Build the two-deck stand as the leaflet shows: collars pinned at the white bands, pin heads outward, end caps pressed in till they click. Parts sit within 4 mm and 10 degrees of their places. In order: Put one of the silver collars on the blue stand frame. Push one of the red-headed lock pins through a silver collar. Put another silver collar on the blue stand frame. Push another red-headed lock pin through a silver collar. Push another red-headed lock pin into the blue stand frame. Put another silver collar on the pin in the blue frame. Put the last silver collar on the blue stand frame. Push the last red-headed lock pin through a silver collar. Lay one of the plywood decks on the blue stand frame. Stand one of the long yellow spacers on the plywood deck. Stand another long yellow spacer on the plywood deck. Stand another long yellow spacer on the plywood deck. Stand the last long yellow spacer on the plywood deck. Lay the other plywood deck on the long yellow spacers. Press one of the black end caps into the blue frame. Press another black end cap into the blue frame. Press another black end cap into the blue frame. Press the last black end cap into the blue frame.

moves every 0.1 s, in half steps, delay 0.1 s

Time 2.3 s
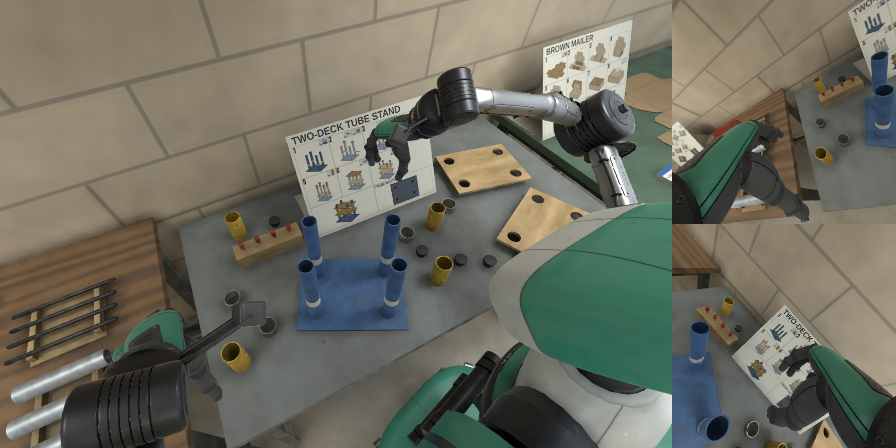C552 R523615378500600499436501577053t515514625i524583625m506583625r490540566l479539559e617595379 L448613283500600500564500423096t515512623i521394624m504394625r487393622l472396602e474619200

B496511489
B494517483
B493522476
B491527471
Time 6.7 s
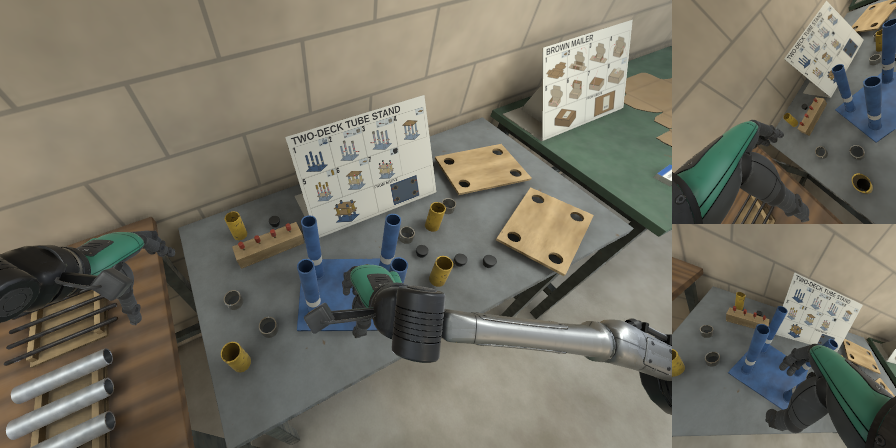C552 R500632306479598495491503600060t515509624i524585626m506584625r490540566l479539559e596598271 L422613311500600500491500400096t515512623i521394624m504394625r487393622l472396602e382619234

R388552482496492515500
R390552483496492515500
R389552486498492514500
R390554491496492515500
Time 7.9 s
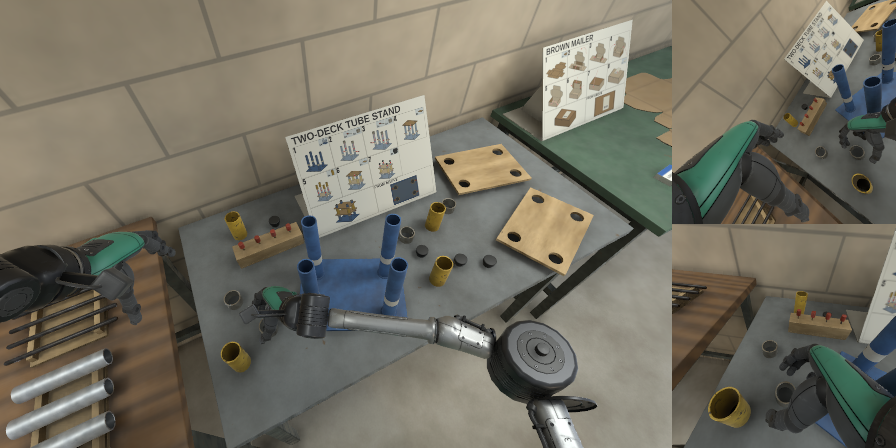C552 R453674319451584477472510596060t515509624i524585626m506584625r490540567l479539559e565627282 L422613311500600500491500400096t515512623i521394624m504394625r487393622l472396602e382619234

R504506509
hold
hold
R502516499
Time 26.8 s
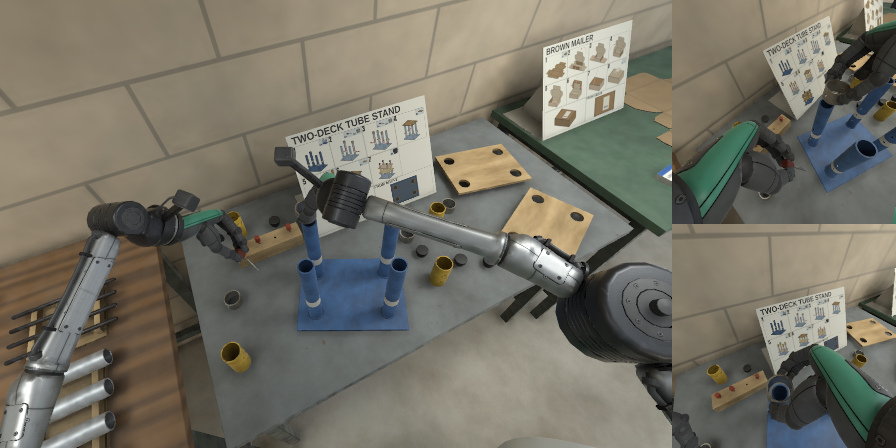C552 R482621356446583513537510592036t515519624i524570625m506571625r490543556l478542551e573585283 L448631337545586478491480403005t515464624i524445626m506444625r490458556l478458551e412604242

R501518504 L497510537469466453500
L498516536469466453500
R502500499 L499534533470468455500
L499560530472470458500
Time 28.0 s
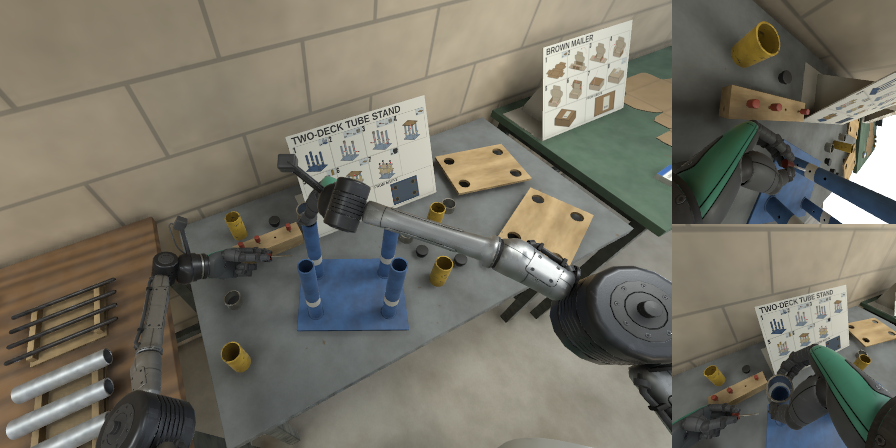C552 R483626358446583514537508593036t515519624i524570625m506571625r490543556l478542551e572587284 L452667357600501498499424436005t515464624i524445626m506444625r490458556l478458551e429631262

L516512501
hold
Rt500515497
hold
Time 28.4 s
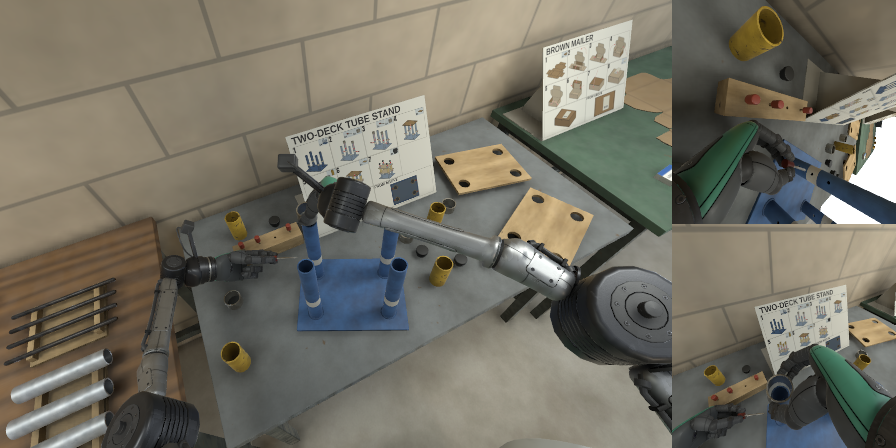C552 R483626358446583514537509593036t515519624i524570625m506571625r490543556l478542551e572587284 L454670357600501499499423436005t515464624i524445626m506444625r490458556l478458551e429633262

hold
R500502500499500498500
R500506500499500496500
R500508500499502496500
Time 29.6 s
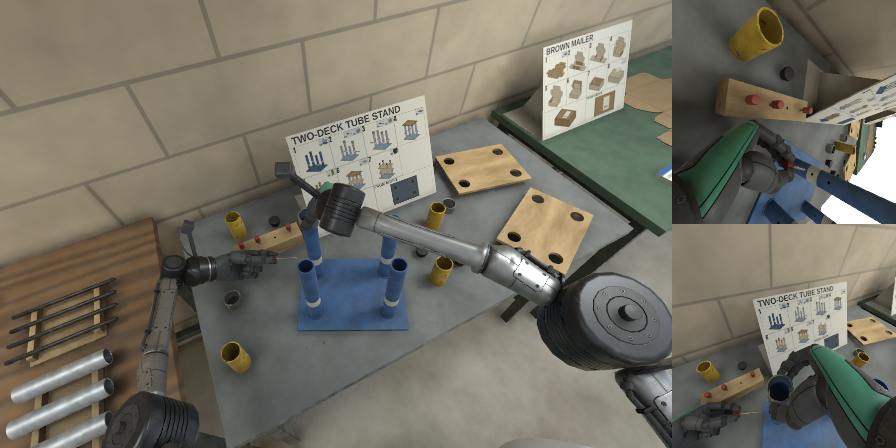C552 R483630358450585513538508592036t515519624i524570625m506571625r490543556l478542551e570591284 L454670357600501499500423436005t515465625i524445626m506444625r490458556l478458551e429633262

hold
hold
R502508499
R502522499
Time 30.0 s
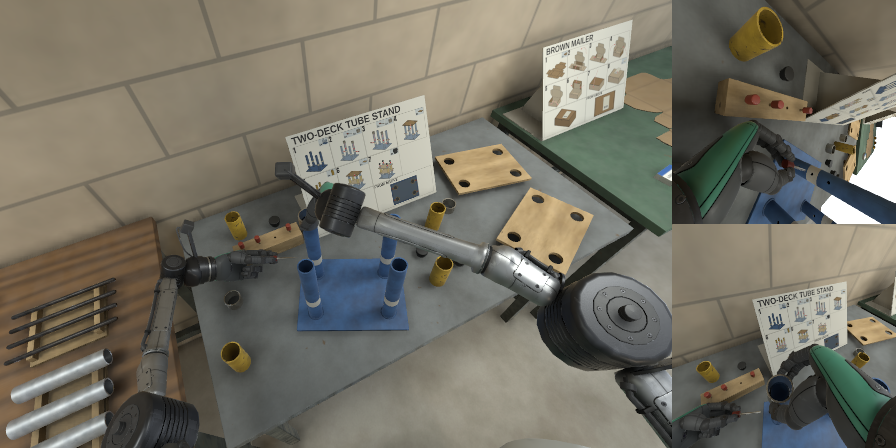C552 R483631358450585513538508592036t515519624i524570625m506571625r490543556l478542551e570591284 L454669357600501499500423436005t515465624i524445626m506444625r490458556l478458551e429633262

R500534500500500497500
R500540500
R500548500e504534502
R500558500e504544502
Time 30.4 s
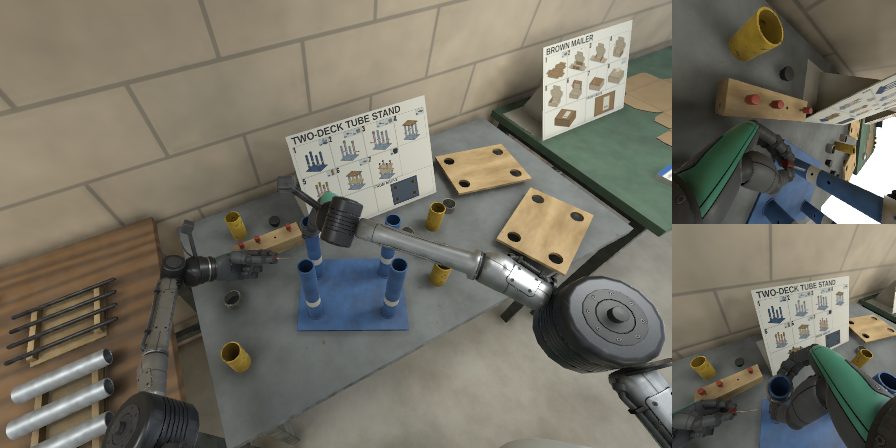C552 R483639359451586513538508592036t515519624i524570625m506571625r490543556l478542551e570594284 L454670357600501498500423436005t515465624i524445626m506444625r490458556l478458551e429633262

R500564500e500544500
R500566500e500546497
R499566498e499548496
R499566498
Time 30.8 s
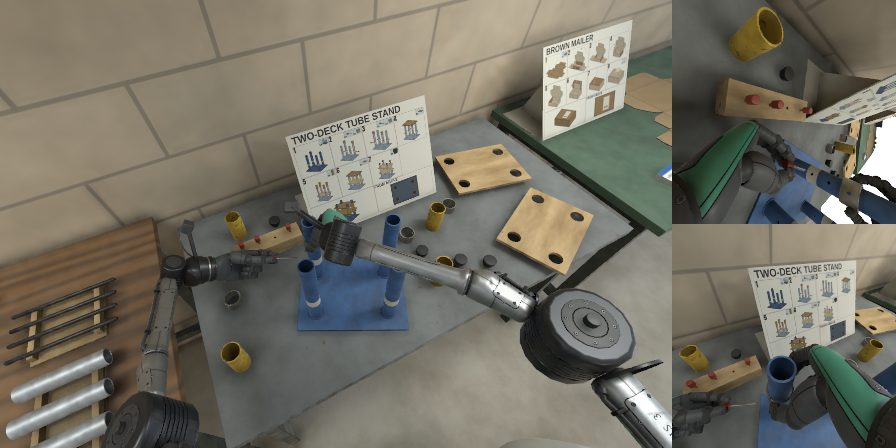C552 R483654359451586513538508592036t515519624i524570625m506571625r490543556l478542551e570604284 L454670357600501499500423436005t515465624i524445626m506444625r490458556l478458551e429633262

R500558500
R500548500
R502536499501500502500
R502526499
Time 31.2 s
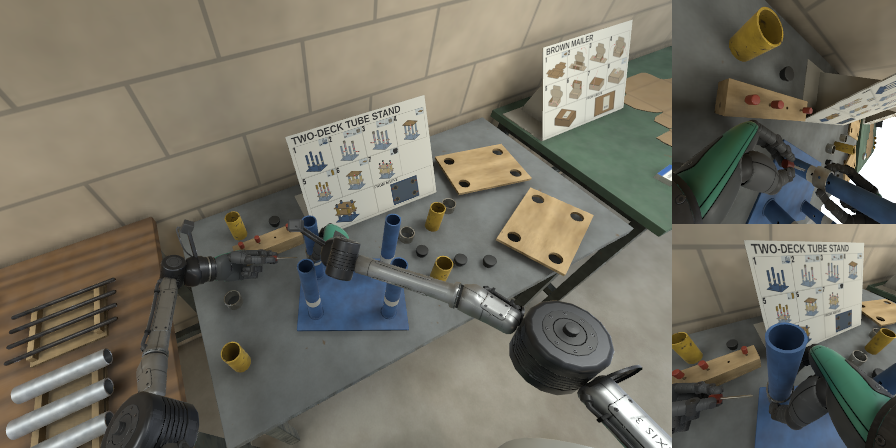C552 R483665359451586513538508592036t515519624i524570625m506571625r490543556l478542551e568611283 L454670357600501499500423436005t515465624i524445626m506444625r490458556l478458551e429633262

R503514500t502515497
hold
hold
L502498499
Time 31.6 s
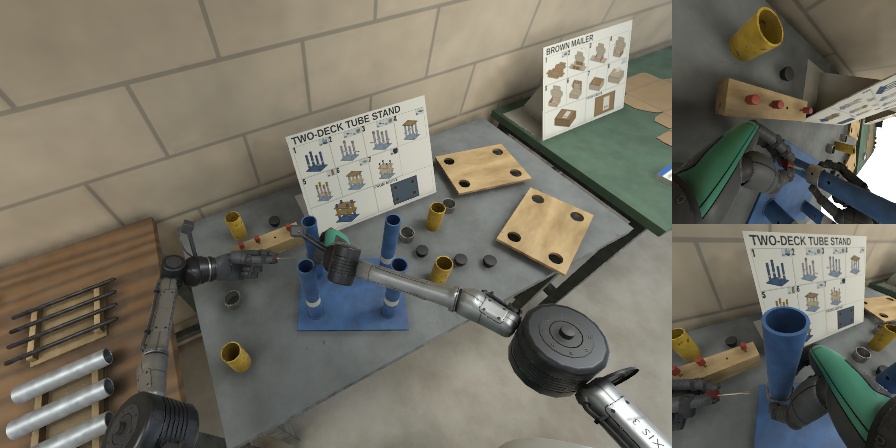C552 R483669358450586513538508592036t515519624i524570625m506571625r490543556l478542551e568613283 L454670357600501499500423436005t515465624i524445626m506444625r490458556l478458551e429633262

R499500498 L510496500500504500500
R499502498 L520496503500508500500e505492514
L521496502e501492509
L514498499e497498500
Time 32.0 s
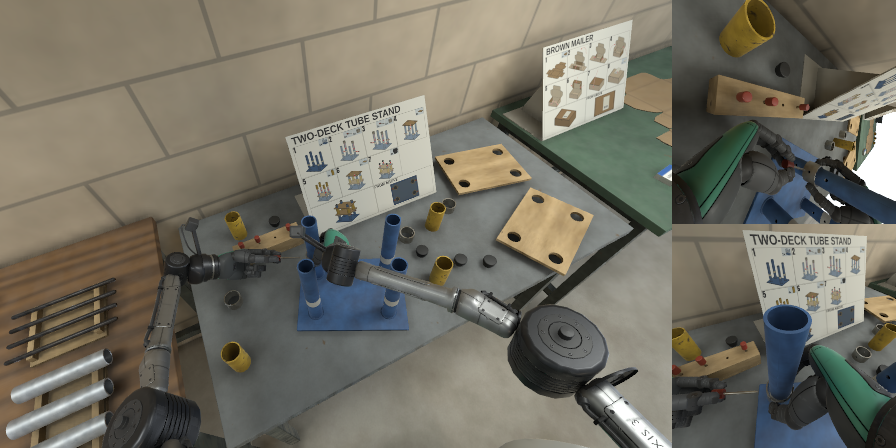C552 R483669358450586513538508592036t515519624i524570625m506571625r490543556l478542551e568613283 L457669358600501495497423436005t515465624i524445626m506444625r490458556l478458551e430632263

L509498499e499502498
hold
hold
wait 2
L502500499500502500500
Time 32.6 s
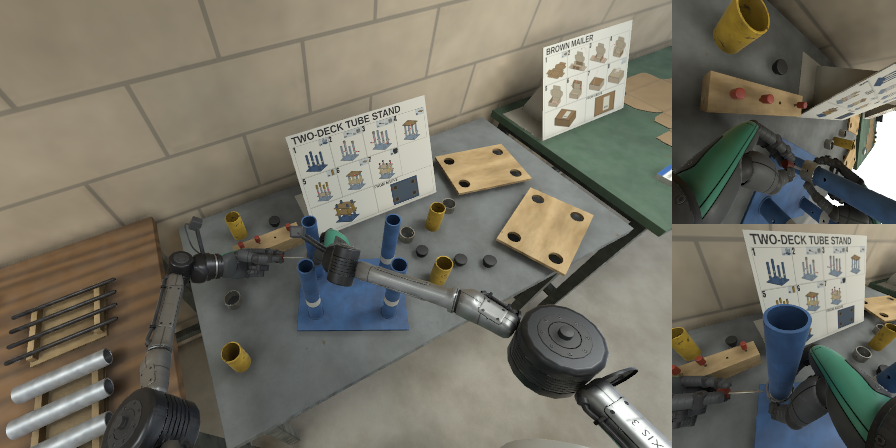C552 R483669358450586513538508592036t515519624i524570625m506571625r490543556l478542551e568613282 L458669358600501495497423436005t515465624i524445626m506444625r490458556l478458551e430632263

L504500499
L507500500500500497500
L509500499
L512500499
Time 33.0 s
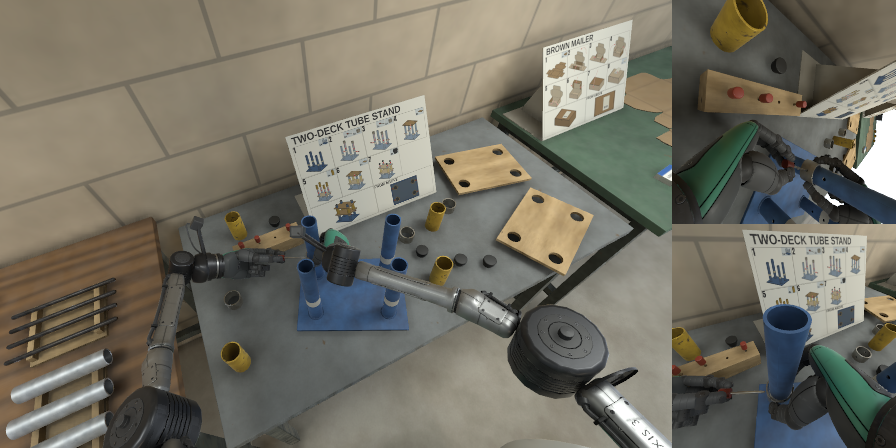C552 R483669358450586513538508592036t515519624i524570625m506571625r490543556l478542551e568613282 L459669357600500494496423436005t515465624i524445626m506444625r490458556l478458551e430633263

L510498500
L510498500
L510498500
L507500500
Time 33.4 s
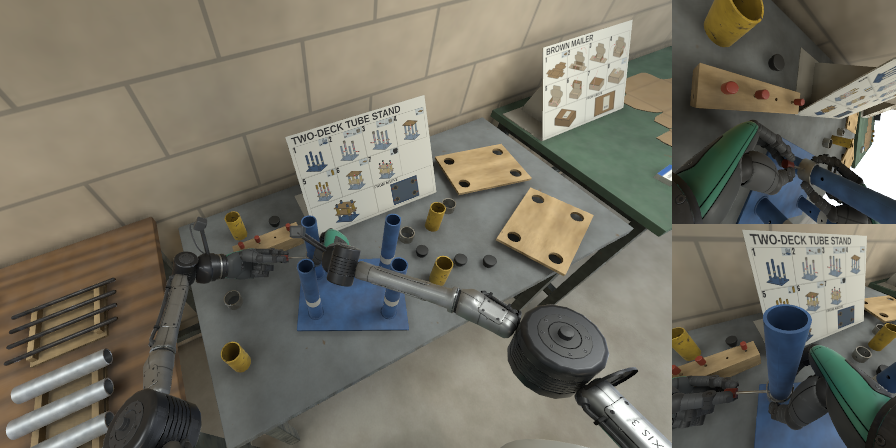C552 R483669358450586513538508592036t515519624i524570625m506571625r490543556l478542551e568613282 L461669357600499494496423436005t515465624i524445626m506444625r490458556l478458551e430633262

hold
hold
hold
L489498498
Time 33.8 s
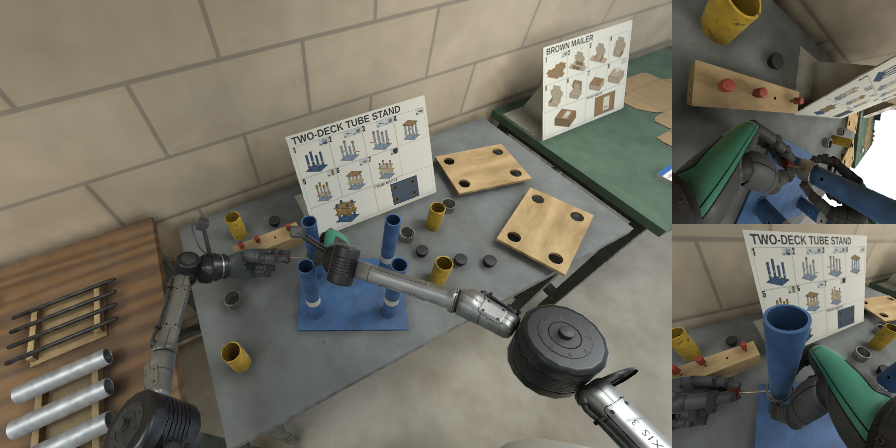C552 R483669358450586513538508592036t515519624i524570625m506571625r490543556l478542551e568613282 L462669357600499494496423436005t515465624i524445626m506444625r490458556l478458551e430633262

L476498498
L470498499
L473498500
L484500499
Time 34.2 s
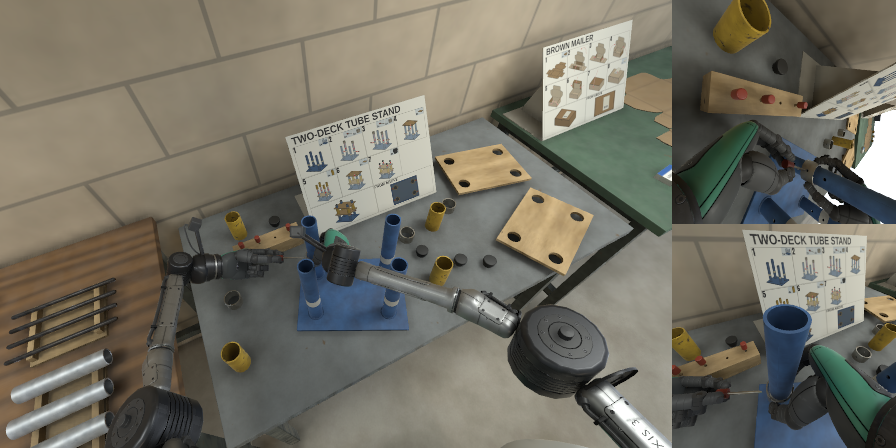C552 R483669358450586513538508592036t515519624i524570625m506571625r490543556l478542551e568613282 L457669358600499494496424436005t515465624i524445626m506444625r490458556l478458551e431633263

hold
L502498499
hold
R502500499500500503500
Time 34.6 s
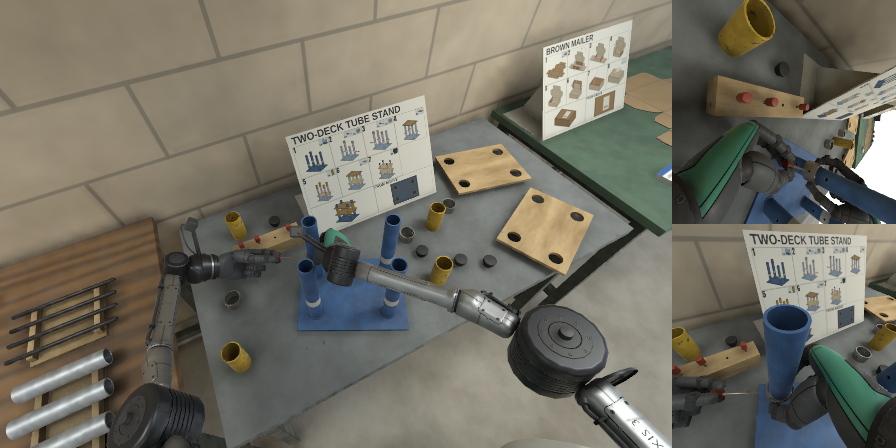C552 R483669358450586513538508592036t515519624i524570625m506571625r490543556l478542551e568613282 L456669357600500494496424436005t515465624i524445626m506444625r490458556l478458551e431632264

L509498499499500498500
R502500499502500503500t500515497m501494498e508510501 L516498498500500497500
R500498497e508510501 L512498499
hold
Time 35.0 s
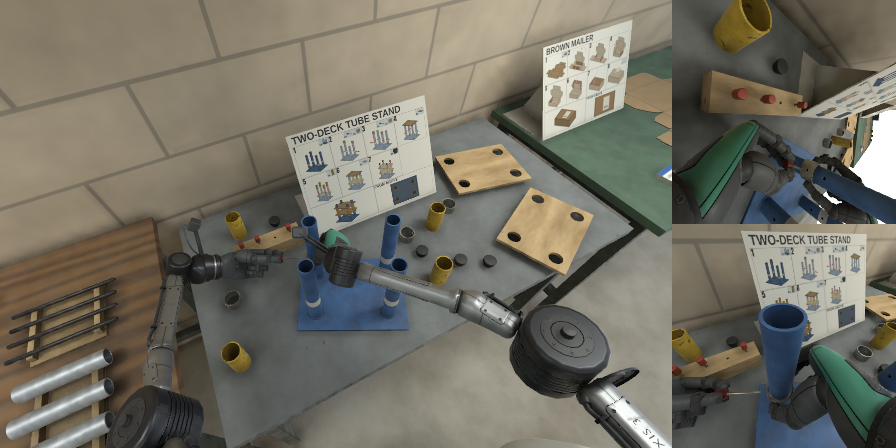C552 R483669358449585514538508592036t515519624i524570625m506571625r490543556l478542551e569614283 L458669357600498494495424436005t515465624i524445626m506444625r490458556l478458551e431633264

hold
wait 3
R501500502
hold
hold
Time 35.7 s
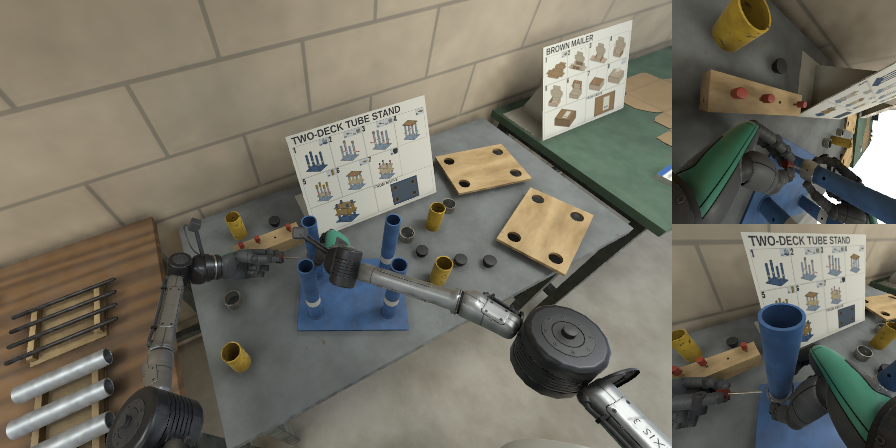C552 R483669358449585514538508592036t514519624i524570625m507571625r490543556l478542551e569615283 L458669357600498494495424436005t515465624i524445626m506444625r490458556l478458551e431633263

hold
Rt502515497 L504500499
L507500500
L508498501
L508498501
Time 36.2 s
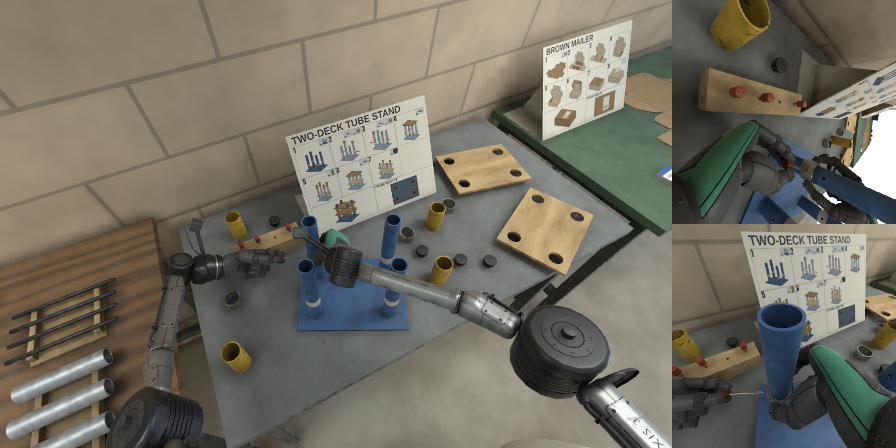C552 R483669358449585514538508592036t515519624i524570625m507571625r490543556l478542551e569615283 L459669357600498494495424436005t515465624i524445626m506444625r490458556l478458551e431633263

L510498500
L510500500t504488496
L510500500
L512498499
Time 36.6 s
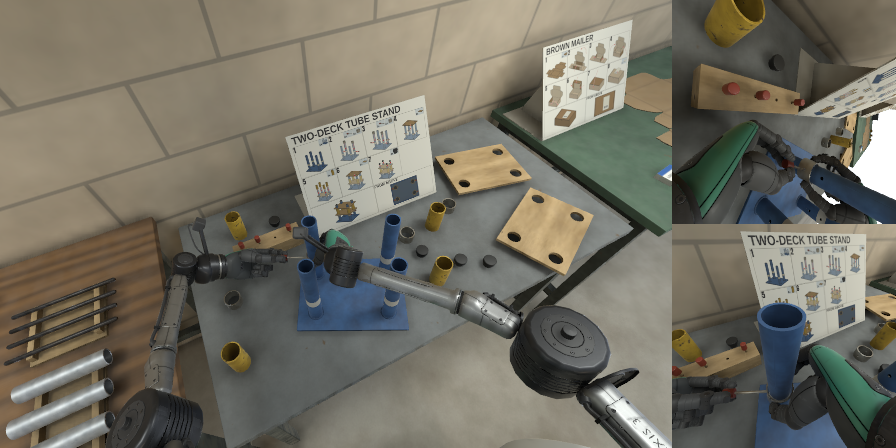C552 R483669358449585514538508592036t515519624i524570625m507571625r490543556l478542551e569615283 L461669358600498494495424436005t515465624i524445626m506444625r490458556l478458551e430634263

L507498500
hold
hold
Rt503515497m499493498
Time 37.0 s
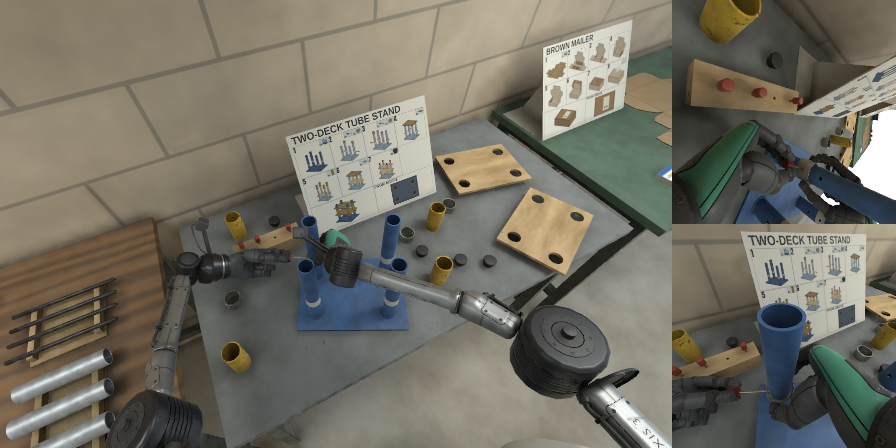C552 R483669358449585514538508592036t515519624i524570625m507571625r490543556l478542551e569615283 L462669358600498494495424436005t516465624i524445626m506445625r490458556l478458551e430634262

L502498499
L512498499
L522500499
L527500500
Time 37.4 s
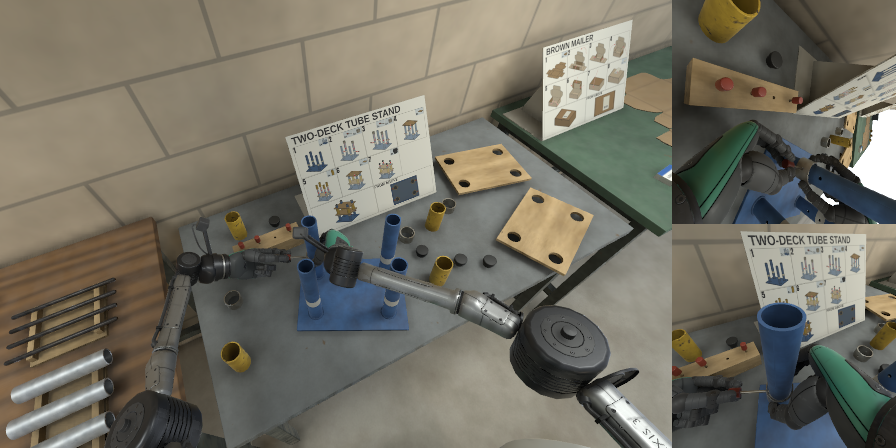C552 R483669358449585514538508592036t516519624i524570625m506571625r490543556l478542551e569615283 L463669357600498494495424436005t516465624i524445626m506445625r490458556l478458551e430634262

L527498500
L522498499
Rt500515497 L516500498
L514500499
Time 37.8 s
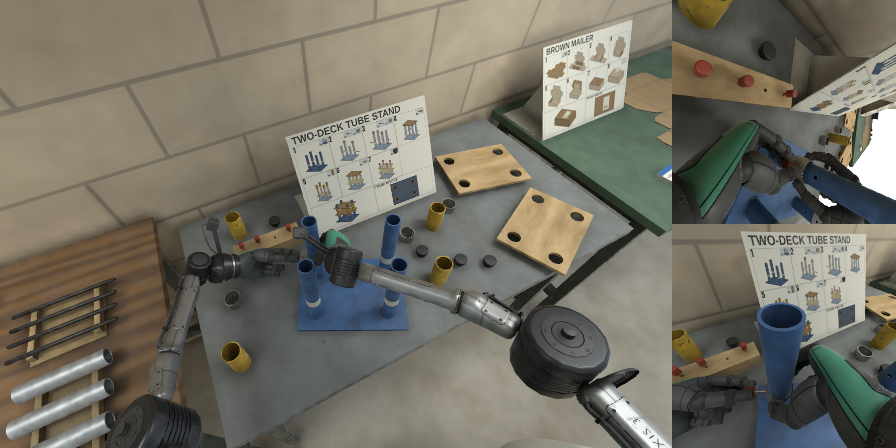C552 R483669358449585514538508592036t516519624i524570625m506571625r490543556l478542551e569615283 L469669357600498494495424436005t516465624i524445626m506445625r490458556l478458551e430635261

L514500499
hold
Lt502488496m500504498
hold
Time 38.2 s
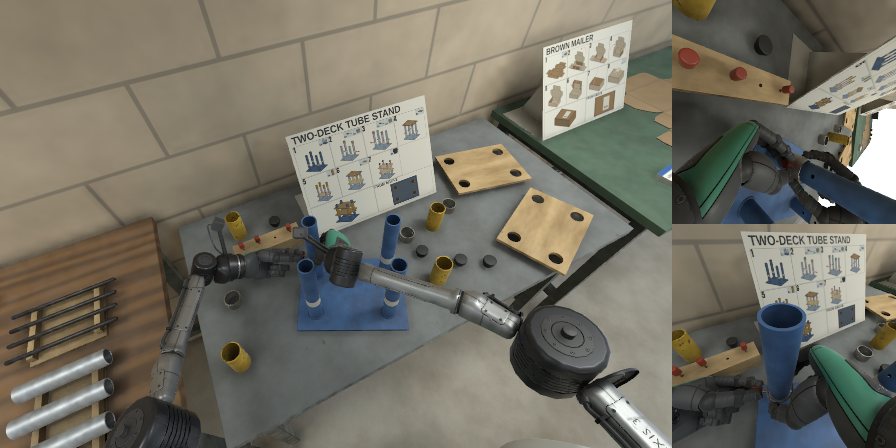C552 R483669358449585514538508592036t516519624i524570625m506571625r490543556l478542551e569615283 L471669357600498494495424436005t516465624i524445626m506445625r490458556l478458551e430635260

hold
L506498498
L512498499
hold
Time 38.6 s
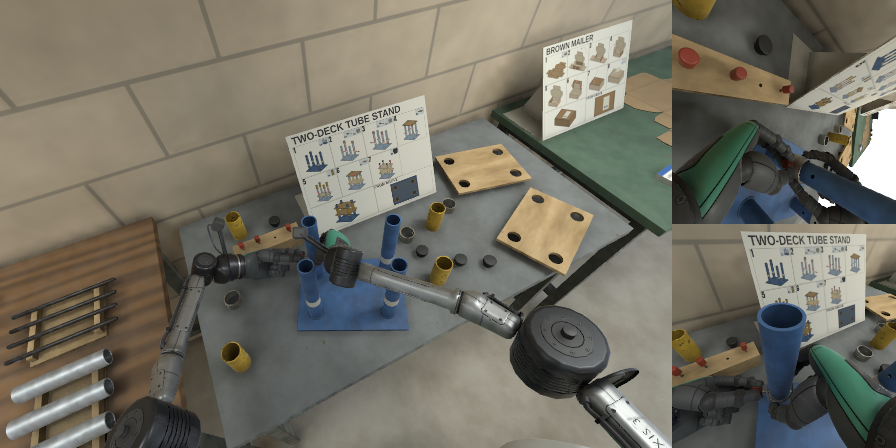C552 R483669358449585514538508592036t516519624i524570625m506571625r490543556l478542551e569615283 L472669357600498494495424436005t516465624i524445626m506444625r490458556l478458551e429635260

L504500499499500498500
hold
hold
Rt500511498i499495499m500495499 Lt501491498i498506498m500503499
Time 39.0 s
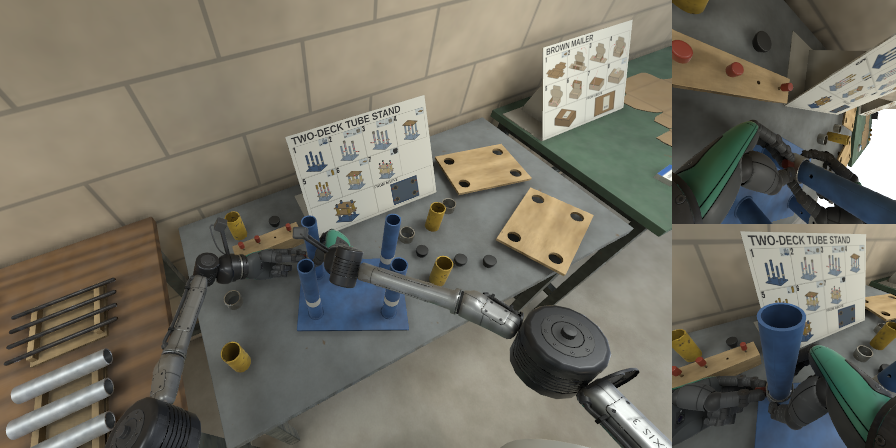C552 R483669358449585514538508592036t516519624i524570625m506571625r490543556l478542551e569615283 L473669357600498495495423436005t516465624i524445626m506444625r490458556l478458551e430636260

Rt500504500i500498500m500498500 Lt500497499i499502499m500501499
Rt500499500i500501500m500501500 Lt500501500i500499500m500499500
Rt500499500i500501500 Lt500501500i500499500m500499500
Rt500499500i500502500m500502500 Lt500501500i500498500m500498500
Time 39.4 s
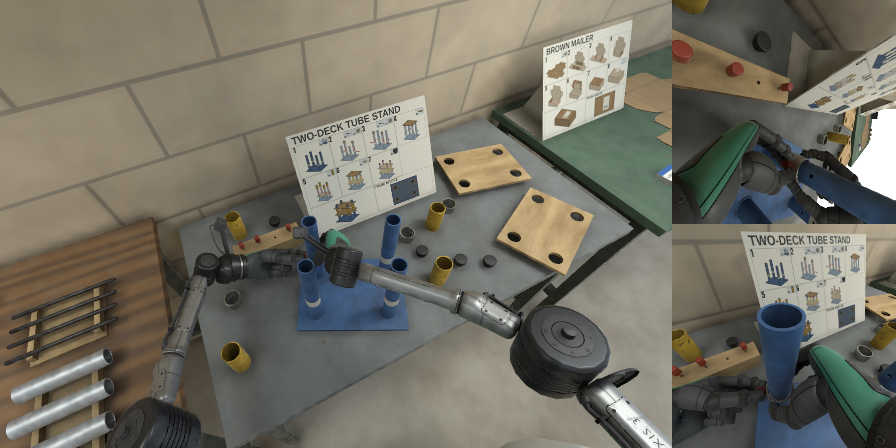C552 R483669358449585514538508592038t515518624i524571625m506572626r490543556l478542551e569615283 L473669357600498494495423436007t515466625i524444626m506444625r490458556l478458551e430636260

Rt501498500i500502500m500502500 Lt500502500i500498500m500497500
Rt501495500i500506500m500506500r500499501l500499501 Lt500505500i500493500m500493500r500501501l500501501
Rt500494500i500508500m500508500r500499502 Lt500508500i500489499m500490500r500503503l500500503
Rt499497500r500498506l500499504 Lt500505500i499491500r500502506l500501504
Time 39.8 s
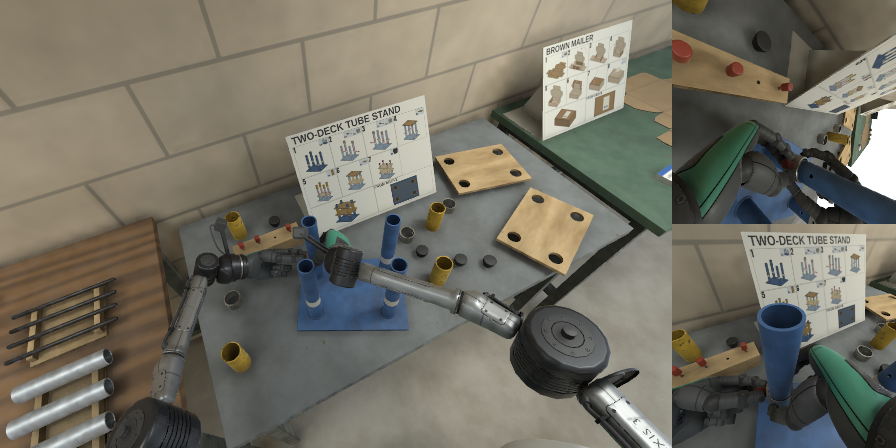C552 R483669358449585514538508592044t516516624i524575625m506575625r490543556l478541551e569615283 L473669357600498494495423436013t515469625i524441626m506440625r490458556l478458551e430636260

Rr500499504 Li499496500m500496500l501503504
Rr500499507l501499506 Lr500500503l501502504
Rr500499505 Lr500500502l501501504
Rr500499503l501499504 Lr500500502
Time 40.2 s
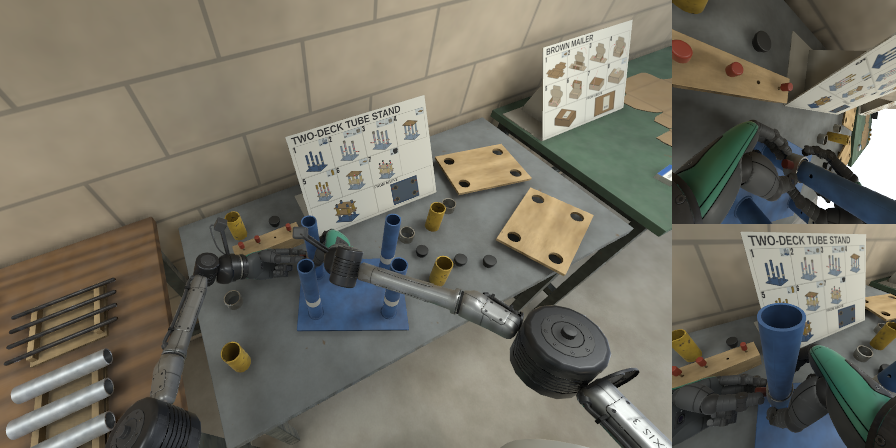C552 R483669358449585514538508592054t515512624i524581625m506581625r490541562l478540555e569615283 L473669357600498494495423436026t515474625i523433626m507432625r490460562l479461556e430636260

Rr500500502 Lr500500502
Rr500500501 Lr500500502l500500501
Lr500500502
hold
R500496500 L497498500
R502478499 L483498500
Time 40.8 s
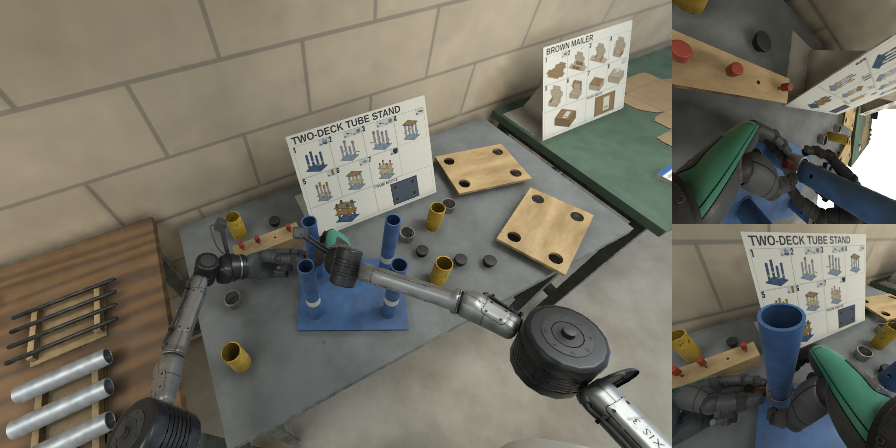C552 R483669358449585514538508592054t515512624i524581625m506581625r490540566l479539559e569615283 L473669357600498494495423436026t515474625i523433626m507432625r490460566l479461560e430636260

R505460496 L468496501
R509452496 L464490498
R515448494 L467476499
R525440490 L473450500e484474494
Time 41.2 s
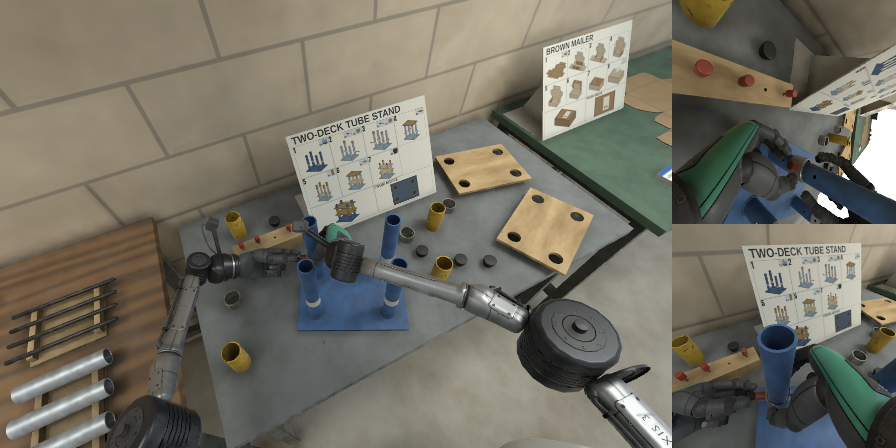C552 R484662358449585514538508592054t515512624i524581625m506581625r490540566l479539559e572611284 L467668357600498495495423436026t515474625i523433626m507432625r490460566l479461560e430635261

R537432486500500500500 L477430499501498502500e475466489
R548422481 L474420494501494509500e465458476
R554412476 L466426487500488517500t500502500i500498500m500498500
R559408475 L456464477499478533500t500508500i500492500m500493500
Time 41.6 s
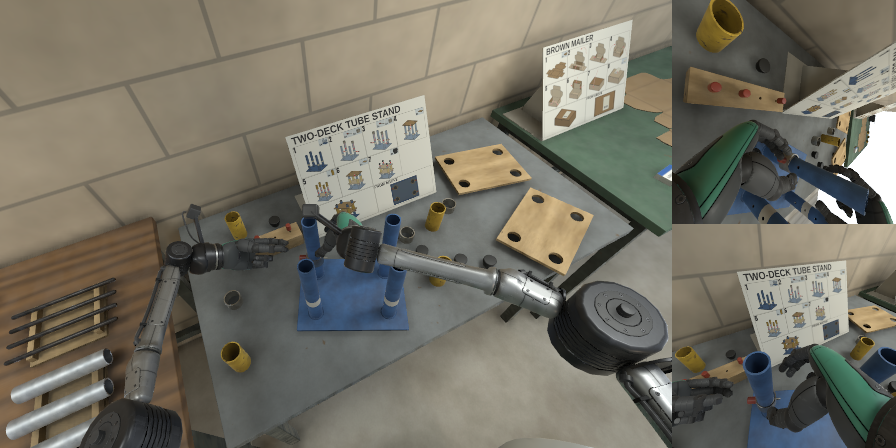C552 R491648355448584515538507592054t515512624i524581625m506581625r490540566l479539559e583604287 L461655357600500497498424436026t515474625i523433626m507432625r490460566l479461560e424628258

R559408475 L451502469498470546500t500513500i500487500m500487500
R559408475499500498500 L452524463500468552500t500514500i500486500m500486500
R559408475 L453530462501466553500
R559408475 L456534463499466553500
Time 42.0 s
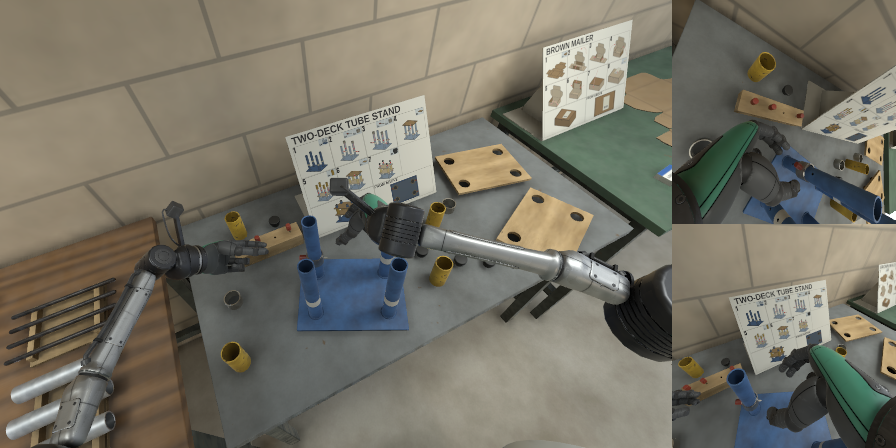C552 R504627349448584515539507592054t515512624i524581625m506581625r490540566l479539559e597595288 L451654352594531517535429439050t515486625i523420626m507420625r490460566l479461560e414613243

R557408476 L459534463499466553500
R552416480 L460536465500466552500
R537432486 L460536465500466552500
R485480506 L460538465499464553500
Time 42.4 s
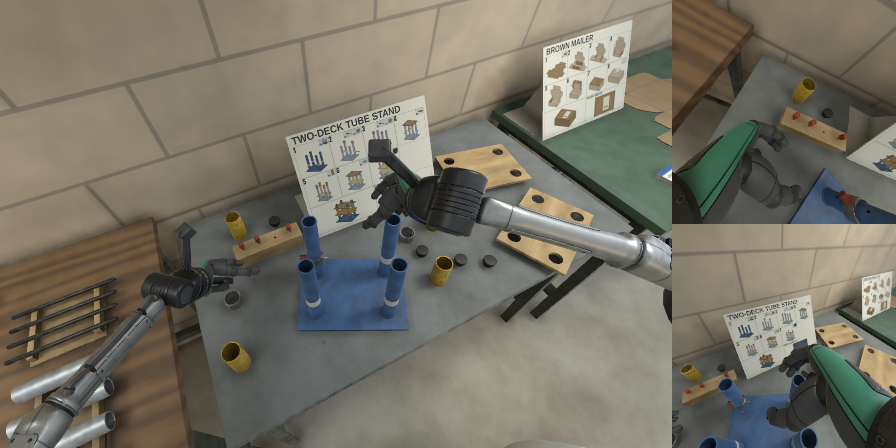C552 R516608344448584515539507592054t515512624i524581625m506581625r490540566l479539559e608587285 L440664345567563538573451453059t515490625i523416626m507416625r490460566l479461560e411598234

R434528528 L461538469500464552500
R408552539 L464536477500470544500
R405554539 L470530482500476534500
R411552537e403508498 L483514490500484520500
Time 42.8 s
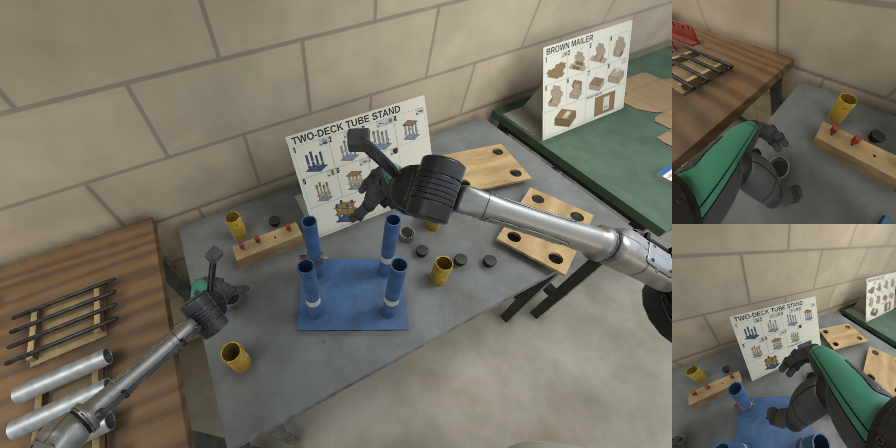C552 R506610349449585514538508592054t515512624i524581625m506581625r490540566l479539559e598586287 L431673339529581551595482473059t515490625i523416626m507416625r490460566l479461560e411599234

R420546533e410506491
R437536526
R454526518
R475514510
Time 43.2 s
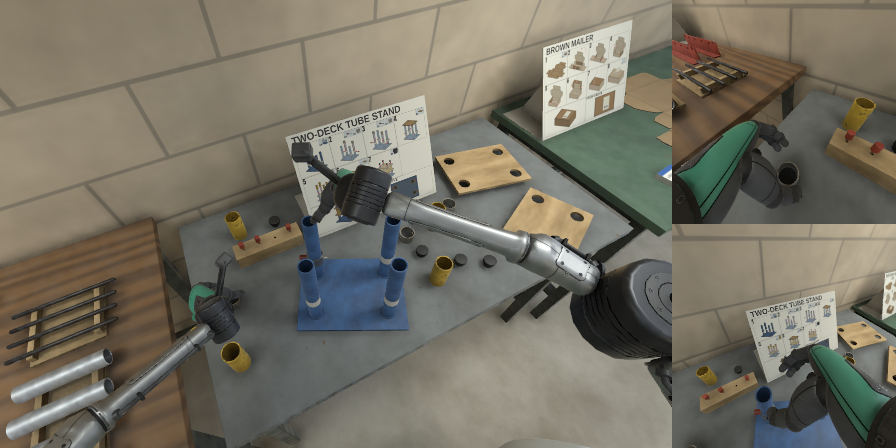C552 R489620356449585514538508592054t515512624i524581625m506581625r490540566l479539559e578589286 L428674337519583553598491480059t515490625i523416626m507416625r490460566l479461560e411602235

R492504503 L500500500
hold
hold
R500500500 L502518499
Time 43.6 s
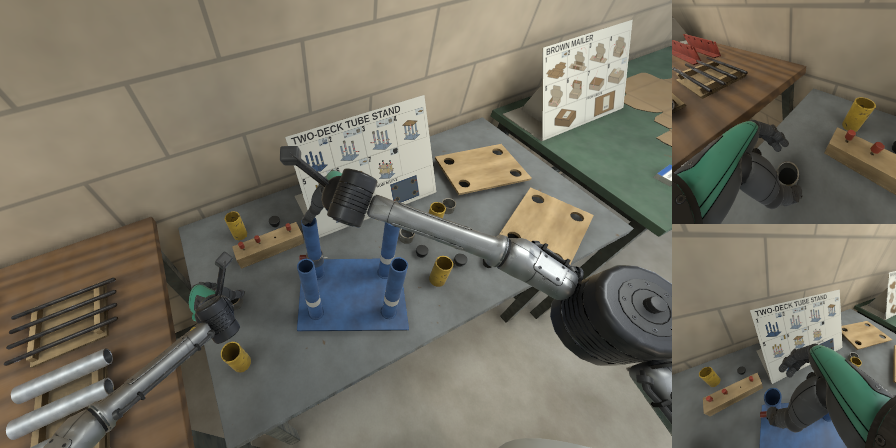C552 R486622357449585514538507592054t515512624i524581625m506581625r490540566l479539559e574590285 L428675338519583553598491480059t515490625i523416626m507416625r490460566l479461560e411602235

L500538497
L499544498500498500500
L499540498
L500536497
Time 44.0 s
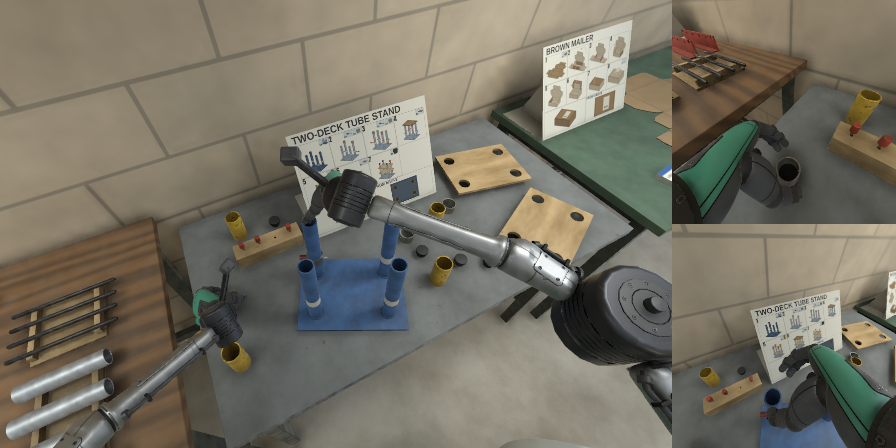C552 R486622357449585515538507592054t515512624i524581625m506581625r490540566l479539559e574590285 L428680337519583553598491480059t515490625i523416626m507416625r490460566l479461560e411606236

L500530497
L500516500
L500504500
hold
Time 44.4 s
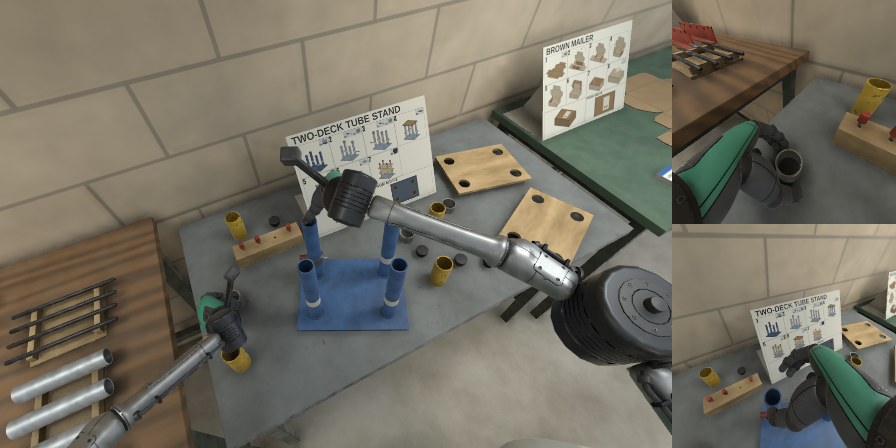C552 R486622357449585515538507592054t515512624i524581625m506581625r490540566l479539559e574590285 L428687337518583553598491481059t515490625i523416626m507416625r490460566l479461560e412610237

hold
Lt500497500i500502500m499503501
Lt500494500i500504500m499505501
Lm500505500
Lt500496500i500504500m500506500
Lt500496500i500505500m500506500
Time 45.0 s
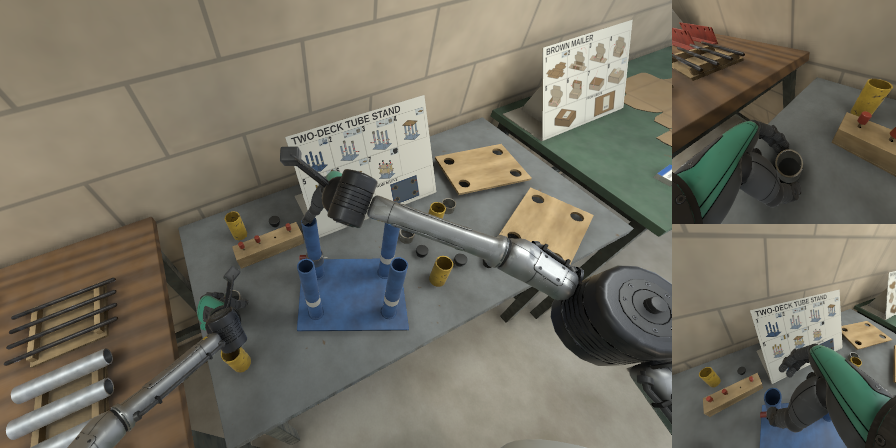C552 R486622357449585515538507592054t515512624i524581625m506581625r490540566l479539559e574590285 L428687337518583553598491481051t515486625i523419626m507419626r490460566l479461560e412610237

Lt500496500i500505500m499505500
Lt500496500i500506500m499506500
Lt500496500i500506500m500506500
Lt500495500i500506500m500505500
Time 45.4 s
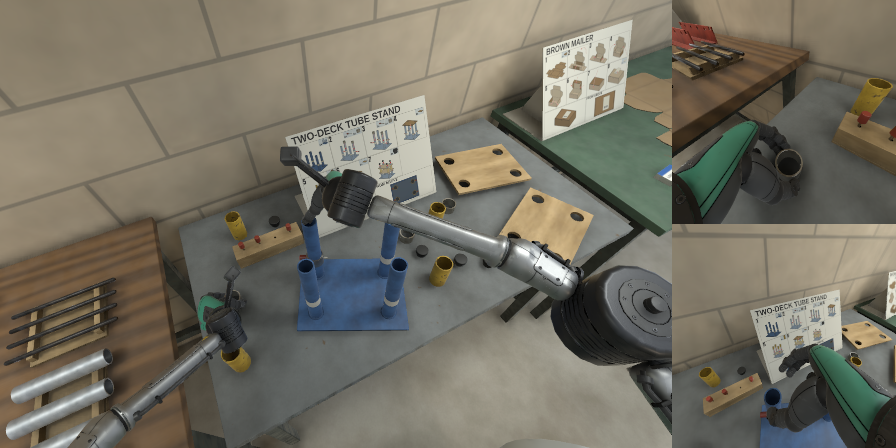C552 R486622357449585515538507592054t515512624i524581625m506581625r490540566l479539559e574590285 L428687337518583553598491481041t515482625i523425626m506425626r490460566l479461560e412610237

Lt500498499i500502499m500501499
Lt501492499i500504499m500503499r500499499l500500499
Lt501486497i499506498m500505498r500500497l501500497
Lt501489498i499505499m500504499
Lt501489498i499506499m499505499r500500497l501499497
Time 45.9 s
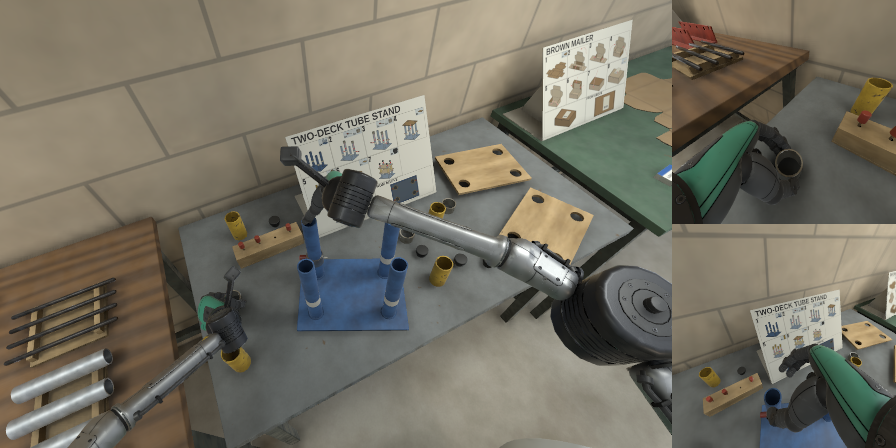C552 R486622357449585515538507592054t515512624i524581625m506581625r490540566l479539559e574590285 L428687337518583553598491481037t515480624i524428625m507428625r490460564l479461558e412610237

Lr500500497l501500497
Lr500500497
Lm500505499r500500497l500500498
L500496500
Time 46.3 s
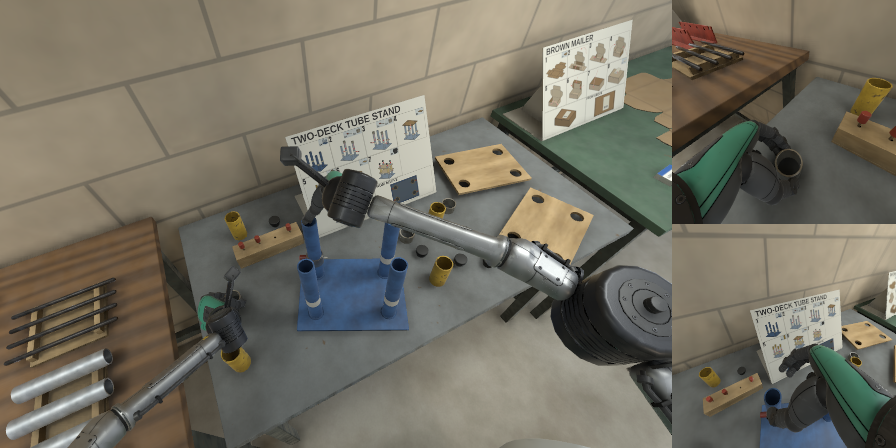C552 R486622357449585515538507592054t515512624i524581625m506581625r490540566l479539559e574590285 L428687337518583553598491481037t515480624i523428625m506428625r490460560l480461555e412610237

L500480500r500499497l500500498
L500458500
L500444500t500490498l500499498
L500438500
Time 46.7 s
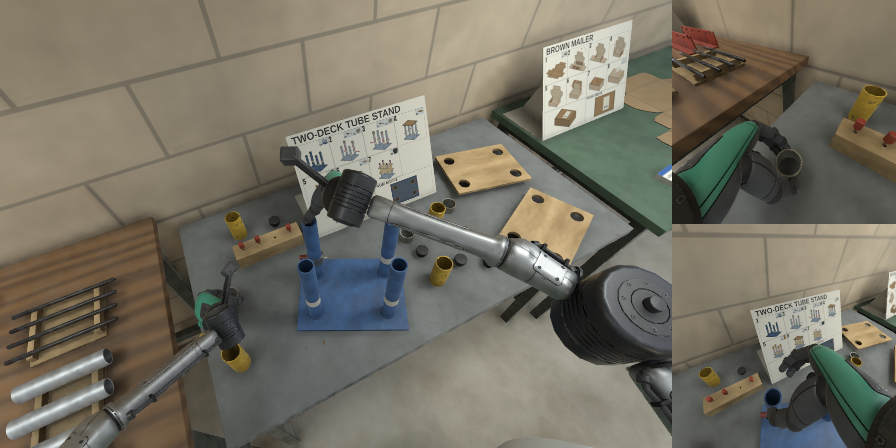C552 R486622358449585515538507592054t515512624i524581625m506581625r490540566l479539559e574590285 L428681337518583553598491481037t515480624i523428625m506428625r491459558l479461552e411607236

L502442499t501487498i500507499m500506498r499499499
L501450502t501486497i499508498m500507498l500499499
L501472502t501485497r500499499
L500490500r500498499
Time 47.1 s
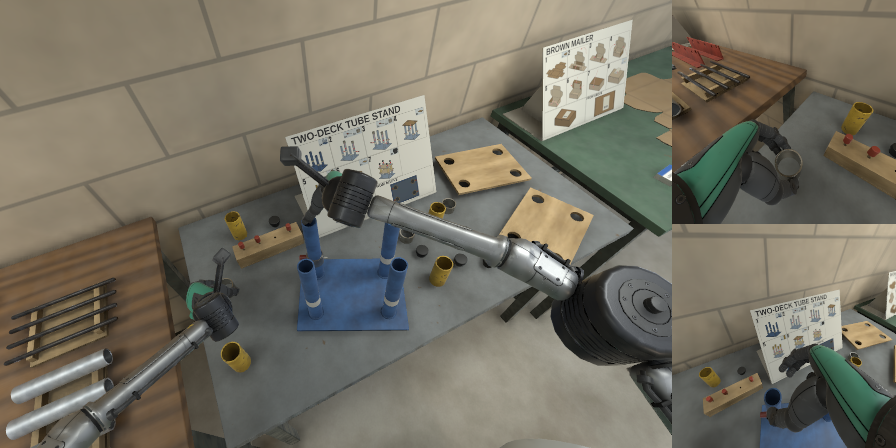C552 R486622357449585515538507592054t515512624i524581625m506581625r490540566l479539559e574590285 L428670337518583553598491481036t515480624i524428625m506428625r490459556l478459551e411600234

L502498499502500499500l500499500
hold
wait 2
Rt500497501i499504501m500495498
Rt500490501i497512501m499482489
